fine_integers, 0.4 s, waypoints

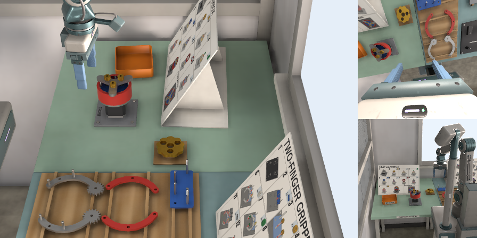R 400 118 291, 1 0 -100, -12 -99 -1, 80. Base. Camera 631 -1023 1104, -1 77 -64, 100 1 0
40014,11829,29099,-31309,1901,-122,7977,0,0,0

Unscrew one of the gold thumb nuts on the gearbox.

41057,19005,28139,-28368,13297,-47,2843,2,0,-1
